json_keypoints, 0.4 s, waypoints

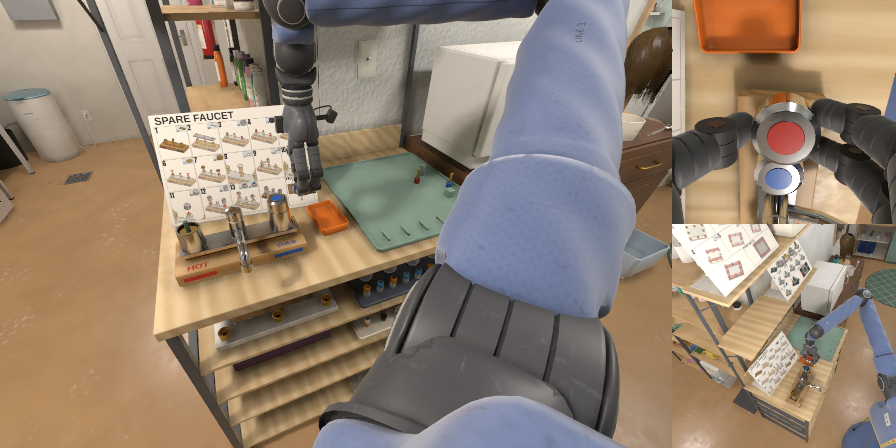R 510 -548 173, 1 1 -100, -83 55 0, 38, tips 0 -32 176, 15 28 177, -15 29 177. Base. Head -56 37. Camera 101 -81 520, 44 -66 -61, -83 -56 0
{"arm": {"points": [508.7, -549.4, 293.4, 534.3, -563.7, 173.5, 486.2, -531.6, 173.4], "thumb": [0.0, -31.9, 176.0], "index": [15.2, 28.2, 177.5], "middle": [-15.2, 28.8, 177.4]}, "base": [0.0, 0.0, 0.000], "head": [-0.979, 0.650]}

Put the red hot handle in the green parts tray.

{"arm": {"points": [430.8, -664.5, 220.0, 449.0, -676.6, 100.0, 413.4, -652.5, 99.9], "thumb": [0.0, -13.8, 170.3], "index": [15.2, 14.8, 173.7], "middle": [-15.2, 15.6, 173.7]}}
